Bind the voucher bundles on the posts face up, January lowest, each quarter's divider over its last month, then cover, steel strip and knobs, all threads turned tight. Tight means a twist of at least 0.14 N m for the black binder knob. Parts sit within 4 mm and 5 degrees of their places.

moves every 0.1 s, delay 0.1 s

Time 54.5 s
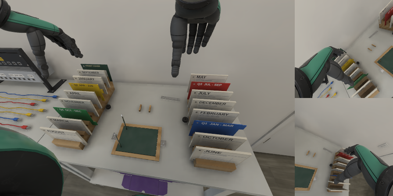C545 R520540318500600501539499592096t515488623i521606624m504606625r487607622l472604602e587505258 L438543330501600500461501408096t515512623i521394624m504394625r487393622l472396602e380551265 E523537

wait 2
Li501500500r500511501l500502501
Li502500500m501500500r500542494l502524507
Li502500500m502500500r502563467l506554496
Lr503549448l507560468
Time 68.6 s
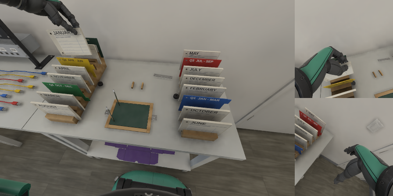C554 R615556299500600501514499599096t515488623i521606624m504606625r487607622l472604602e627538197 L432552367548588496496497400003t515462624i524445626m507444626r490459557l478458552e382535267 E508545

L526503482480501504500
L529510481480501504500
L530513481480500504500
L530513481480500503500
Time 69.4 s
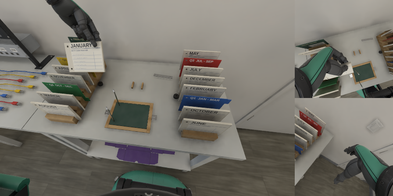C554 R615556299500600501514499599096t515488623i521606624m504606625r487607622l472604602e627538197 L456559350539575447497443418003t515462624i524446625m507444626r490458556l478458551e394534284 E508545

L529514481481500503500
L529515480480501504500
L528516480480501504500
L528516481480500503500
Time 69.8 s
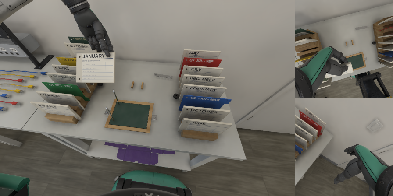C554 R615556299500600501514499599096t515488623i521606624m504606625r487607622l472604602e627538197 L468565341536558427500422437003t515462624i523446625m507444626r490458556l478458551e402535291 E508545

L527516481480500503500t504486495i499505498m499508496r500499500
L527517481480501503500
L527517481480501503500
L527518481480500503500
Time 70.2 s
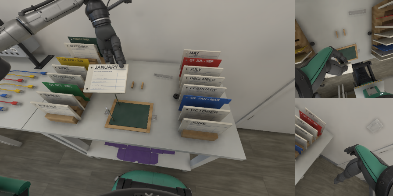C554 R615556299500600501514499599096t515488623i521606624m504606625r487607622l472604602e627538197 L479571332533536413503407462003t515462624i524446625m507444626r490457556l478458551e411539297 E508545

L527518481481500504500e524512509
L526517481481500504500e524511508
L523515482483500503500e521509507
L519513485486500502500e517506505
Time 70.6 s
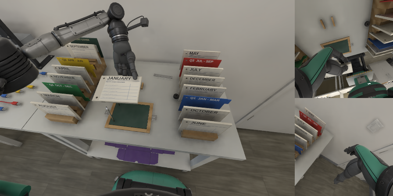C554 R615556299500600501514499599096t515488623i521606624m504606625r487607622l472604602e627538197 L491578324532512406507401490003t515462624i524446625m507444626r490457556l478458551e421545301 E508545

L511508492492500501500e511502503
hold
hold
L499499499500500500500
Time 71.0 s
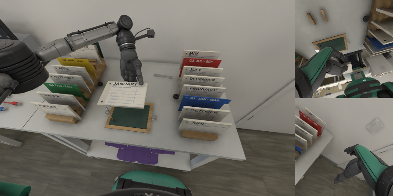C554 R615556299500600501514499599096t515488623i521606624m504606625r487607622l472604602e627538197 L495580321532503405509400500003t515462624i524446625m507444626r490457556l478458551e426546303 E508545

hold
hold
hold
L500505501501500500500
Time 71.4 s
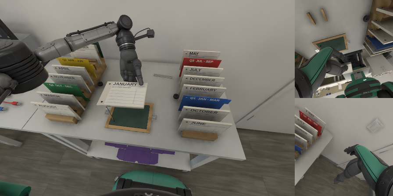C554 R615556299500600501514499599096t515488623i521606624m504606625r487607622l472604602e627538197 L494580321532503405509400500003t515462624i524446625m507444626r490457556l478458551e426546302 E508545

L501510502502500499500
L501512502
L501511502502500499500
L500510501
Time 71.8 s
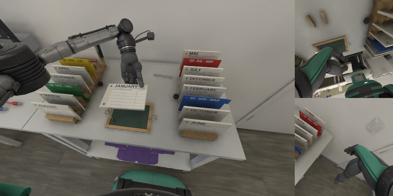C554 R615556299500600501514499599096t515488623i521606624m504606625r487607622l472604602e627538197 L495584322532505405507400498003t515462624i524446625m507444626r490457556l478458551e427548302 E508545

L500509500
L500509500
L500508500
L500508500500499500500
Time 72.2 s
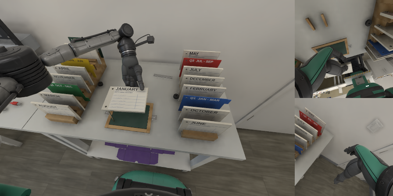C554 R615556299500600501514499599096t515488623i521606624m504606625r487607622l472604602e627538197 L495588322532505405507400497003t515462624i524446625m507444626r490457556l478458551e427549302 E508545

L500507500500498500500
L499508500
L500507499
L501505499500501500500
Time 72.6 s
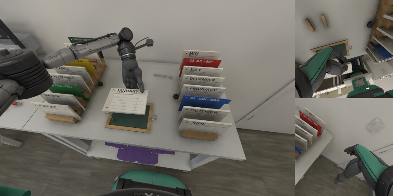C554 R615556299500600501514499599096t515488623i521606624m504606625r487607622l472604602e627538197 L495592322533505406507400497003t515462624i524446625m507444625r490457556l478458551e427551302 E508545

L501502500500502500500
L500501500500502501500
L500501500500502501500
L500500500500501500500
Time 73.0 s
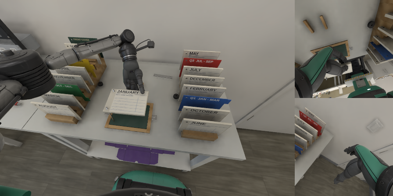C554 R615556299500600501514499599096t515488623i521606624m504606625r487607622l472604602e627538197 L495593322531506405507400497003t515462624i524446625m507444625r490457556l478458551e428551302 E508545

hold
Lt505486495i499504498m499509496
hold
L500500500
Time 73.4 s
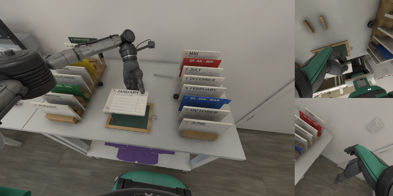C554 R615556299500600501514499599096t515488623i521606624m504606625r487607622l472604602e627538197 L495593322530505405507400497003t516462624i524445625m506444625r490457556l478458551e429551302 E508545

L500503500
L499507500
L499511500
L500513500
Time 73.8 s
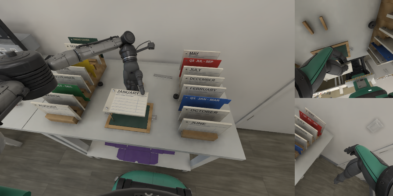C554 R615556299500600501514499599096t515488623i521606624m504606625r487607622l472604602e627538197 L495595322531505405507400497003t516462624i524445625m506445625r490457556l478458551e429552302 E508545

L500513499
L500512499500500499500
L500511500499500494500
L500509500499500490500
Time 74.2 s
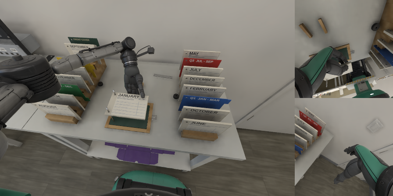C554 R615556299500600501514499599096t515488623i521606624m504606625r487607622l472604602e627538197 L495601322530505405505400497003t516462624i524445625m506445625r490457556l478458551e430555302 E508545

L500505499498500489500
L500501500499500490500t503486495m499507496e497503499
L500500500499500494500
hold
